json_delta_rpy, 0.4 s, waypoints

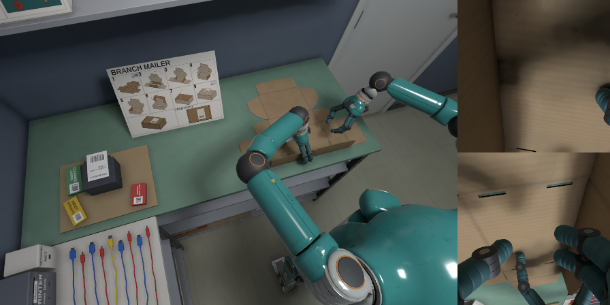R 513 -128 86, -10 51 -85, -99 4 14, 36, tips 0 -28 146, 12 26 147, -12 25 147. L 476 19 28, -11 -28 -95, 99 0 -11, 111, tips 0 64 147, 12 -65 146, -12 -62 148. Base. Camera 93 478 959, 43 -15 -89, -30 -95 1

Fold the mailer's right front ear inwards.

{"right": {"position": {"x": -68.2, "y": -56.0, "z": 11.4}, "rotation": {"roll": 2.8, "pitch": 1.9, "yaw": -0.2}, "thumb": {"thumb_x": 0.0, "thumb_y": 0.4, "thumb_z": 0.0}, "index": {"index_x": 0.0, "index_y": -0.1, "index_z": -0.3}, "middle": {"middle_x": 0.0, "middle_y": 0.1, "middle_z": -0.6}}, "left": {"position": {"x": -1.5, "y": 0.6, "z": -10.1}, "rotation": {"roll": 0.1, "pitch": 1.2, "yaw": -0.2}, "grip": 0.85, "thumb": {"thumb_x": 0.0, "thumb_y": -1.7, "thumb_z": 0.6}, "index": {"index_x": 0.0, "index_y": 3.8, "index_z": 1.3}, "middle": {"middle_x": 0.0, "middle_y": 0.7, "middle_z": -0.5}}, "base": {"forward": 0.0, "left": 0.1, "turn_left": 0.0}}
